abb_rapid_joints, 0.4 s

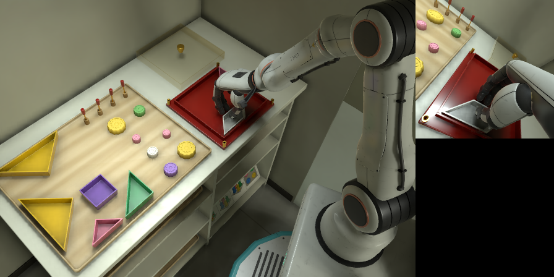R joints 43 21 126 98 14 -122, 495 -316 46, -1 1 -100, 92 -39 -1, 13, tips 21 49 176, 34 83 178, 9 83 178, -14 57 89, -30 56 82. Torso joints 530. Base. Camera 277 496 1044, 19 -55 -81, -92 -38 4
MoveAbsJ [42.8,21.3,126.4,98.4,13.6,-121.5], vmax, fine, tool0;
g_MoveTo 12.5;
Set_thumb [21.4,49.4,176.1];
Set_index [33.7,83.0,178.1];
Set_middle [9.0,83.5,177.7];
Set_ring [-13.7,57.1,88.7];
Set_little [-30.4,55.5,81.6];
Set_torso [530.2];
Set_base [0.0,0.0,0.0];

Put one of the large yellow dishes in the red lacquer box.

MoveAbsJ [39.6,18.6,124.9,62.6,10.7,-80.6], vmax, fine, tool0;
g_MoveTo 13.1;
Set_thumb [21.5,49.2,176.2];
Set_index [34.5,83.8,177.9];
Set_middle [9.0,83.6,177.7];
Set_ring [-13.7,57.3,92.9];
Set_little [-29.8,55.5,83.9];
